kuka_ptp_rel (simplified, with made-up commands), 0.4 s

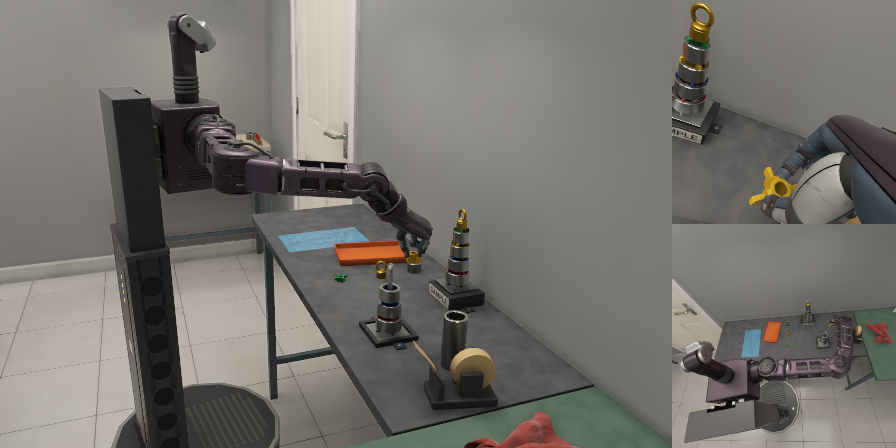R joints 87 105 -91 83 100 -48 5, 353 -600 1011, 10 18 -98, 89 -47 0, 4, tips 13 28 104, 13 52 105, 6 38 53, -8 36 47, -18 35 43. Torso joints 690. Base. Camera -327 -1505 1478, 45 83 -34, 88 -48 1

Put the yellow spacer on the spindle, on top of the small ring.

PTP_REL {A1 1.66, A2 4.71, A3 -2.09, A4 6.63, A5 7.73, A6 -1.79, A7 -13.93}
GRIP(0.0)
